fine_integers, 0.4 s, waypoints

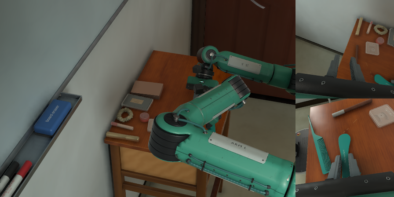R 509 -327 15, 0 67 -74, 100 -1 -1, 18. L 502 -111 129, 67 14 -73, 21 -98 0, 26. Camera 243 1050 1191, 25 -74 -62, -95 -30 -2
50909,-32707,1541,-18054,-17803,-6889,1800,50196,-11122,12851,-28352,-3026,-11195,2594

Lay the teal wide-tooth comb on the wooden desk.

51613,-33668,4793,-18420,-17568,-7092,0,50194,-11130,12857,-28353,-3024,-11197,2594
